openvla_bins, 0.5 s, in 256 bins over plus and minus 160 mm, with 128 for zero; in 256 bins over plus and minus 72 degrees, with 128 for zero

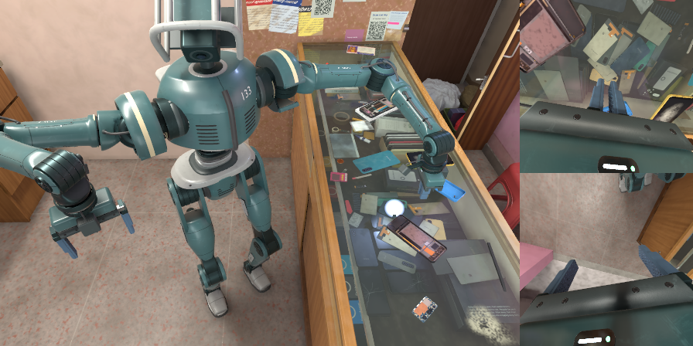R -338 143 734, 2 70 72, 86 -37 34, 110. L 513 63 1074, 14 68 72, 6 -73 68, 10. Base. Camera 882, -2 -70 -72

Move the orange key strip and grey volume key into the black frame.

128 128 128 128 128 128 255 96 197 63 132 164 177 23 128 128 128
